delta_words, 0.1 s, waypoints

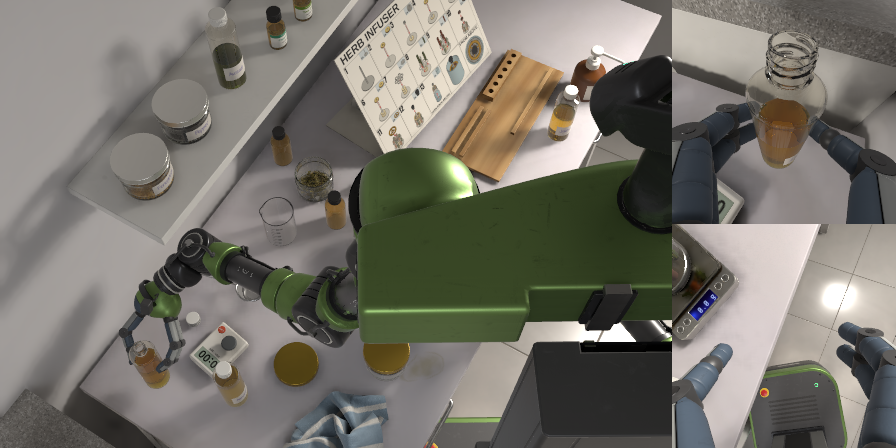R 334 1538 758, 1 89 45, 99 4 -10, 100, tips 0 -59 146, 12 58 147, -12 58 147. L -426 1469 542, -20 51 -84, -97 1 24, 41, tips 0 28 144, 12 -30 146, -12 -30 146. Base. Camera 1588, -4 87 49, 100 5 0

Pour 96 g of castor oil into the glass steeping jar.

R down 1 tipaway 0 close 1t500500499i500500499m500499500 L right 49 up 32 away 24 tipaway 2 cw 3 tipright 3 close 14t500476491i500522494m500523494 B500500500
